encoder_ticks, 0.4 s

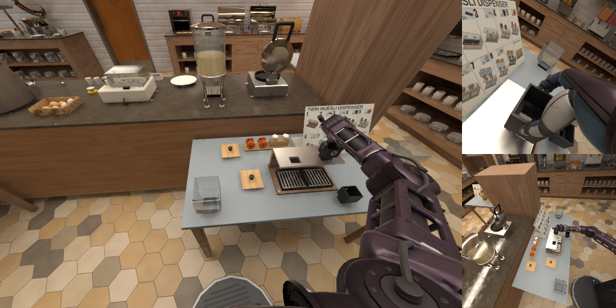R joints 57 62 -57 60 33 -76 104, 515 -597 232, 25 -9 -96, -14 -99 6, 59, tips 13 4 105, 19 76 105, 5 76 105, -8 36 47, -18 35 42. Torso joints 729. Base. Head -14 46. Camera 129 -24 712, 68 -17 -72, -25 -97 0
2697,2755,1404,2725,2423,1186,3229,59,13,4,105,19,76,105,5,76,105,-8,36,47,-18,35,42,729,0,0,2048,1885,2569

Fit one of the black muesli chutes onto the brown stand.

2690,2749,1404,2717,2421,1195,3234,45,16,52,90,18,49,102,5,51,99,-8,36,46,-18,35,43,729,0,0,2048,1886,2568
